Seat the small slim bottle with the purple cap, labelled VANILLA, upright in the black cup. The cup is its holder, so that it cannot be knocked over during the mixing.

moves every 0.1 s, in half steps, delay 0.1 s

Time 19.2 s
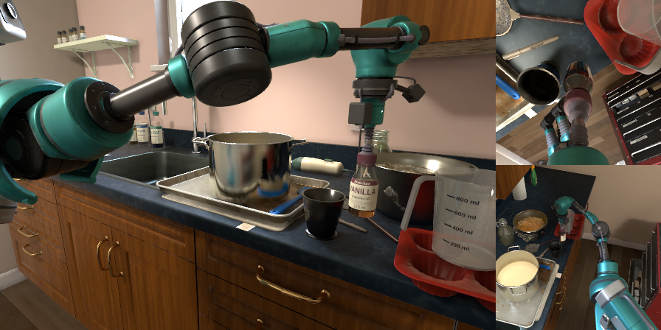C514 R552524375500600500553500415000e492489340

R455476553
R459494555
R467504548
R473506536
R481504526
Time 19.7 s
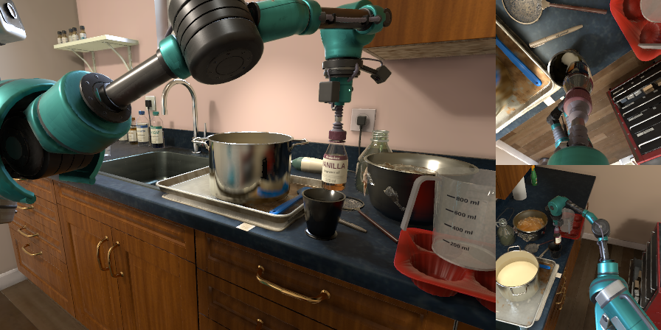C514 R541518388500600499553499415000e489483342

R491502515
hold
hold
hold
R500520500
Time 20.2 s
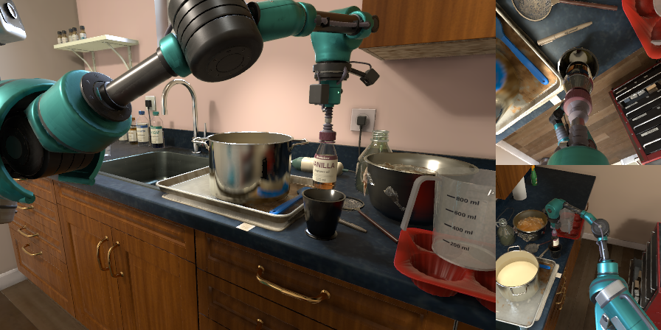C514 R539518391500600500553500415000e489482342

R500540500
R500552500
R499556498
R500554500
R500548500
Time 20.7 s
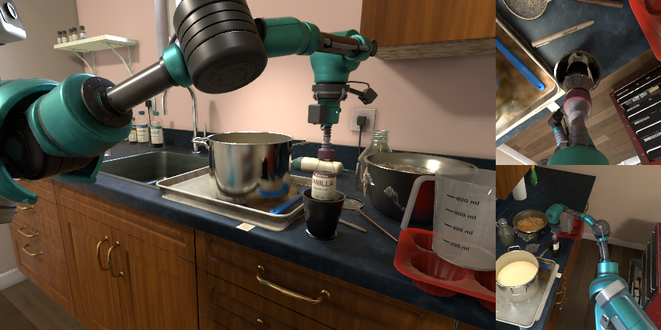C514 R539529391500600500553500415000e491487340

R498542501
R500536500
R500530500
R500524500
R500518500
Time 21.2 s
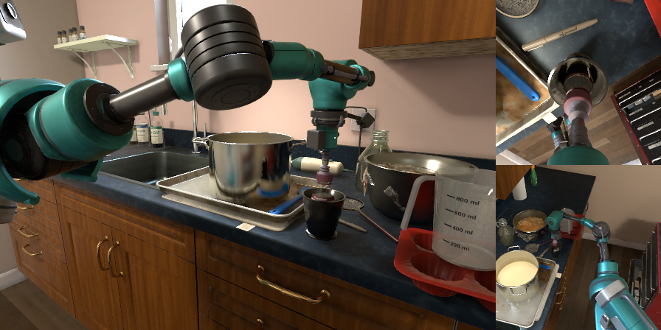C514 R539541391500600500553500415000e493492338

R500512500
R500506500
hold
hold
R501504502500500500530
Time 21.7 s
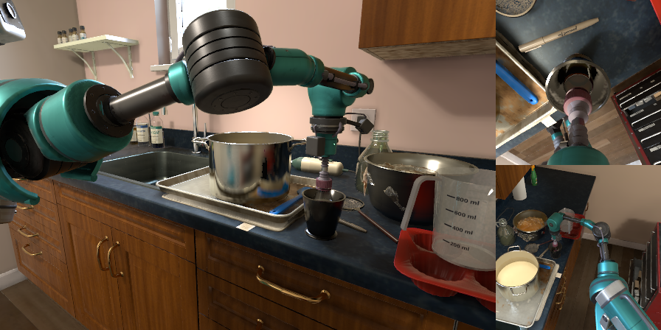C514 R538543391500600500553500415000e493493338

R501502502
hold
R500500500
R500496500
R500492500
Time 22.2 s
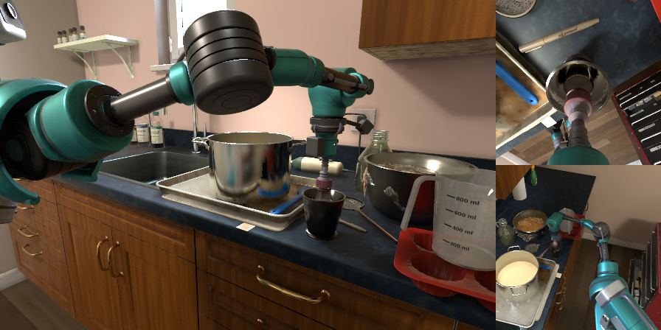C514 R539543391500600500553500415040e493493338

R499480498501500494500
R496462498503500486500
R489446498506500477500
R482440498509500470500
R476438492510500467500
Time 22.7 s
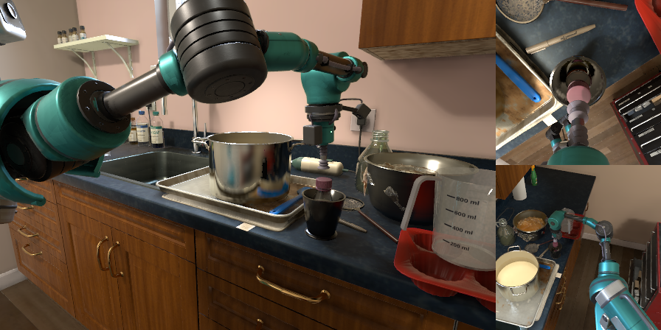C514 R537535391510599503553497415040e490488334

R472442490510500467500e459470451
R473452491509500470500
R480462494506500477500
R488478496504500488500
hold
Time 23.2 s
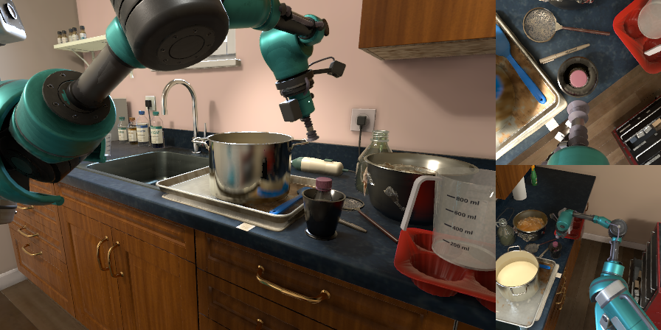C514 R531521389538592511551489415040e479480322

R500500500500500500500
R501500502
hold
hold
hold
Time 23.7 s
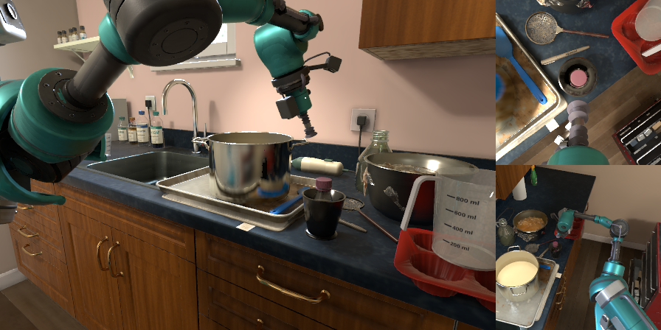C514 R530520389539591512551489414040e479480322

hold
hold
hold
hold
hold
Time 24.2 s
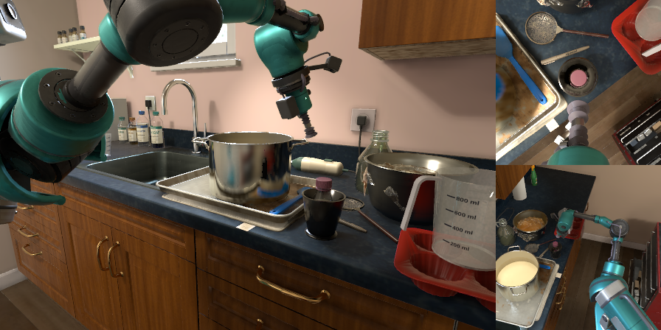C514 R530520389539591512551489415040e479480322

done
